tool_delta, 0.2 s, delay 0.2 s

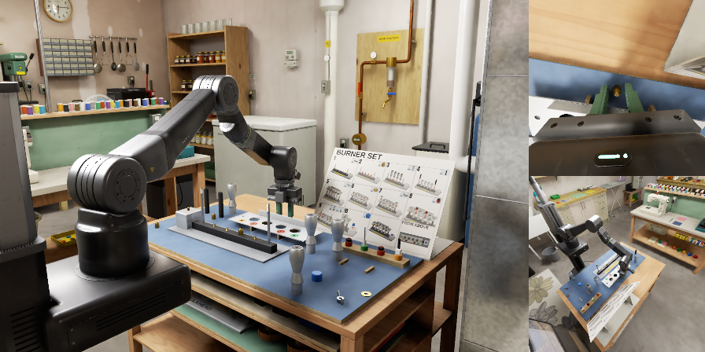R 62 497 1463, 0 100 0, 89 0 -45, 28. Base. Camera 524, 0 22 97, 100 2 0

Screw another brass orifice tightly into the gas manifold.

R500500500500500500482
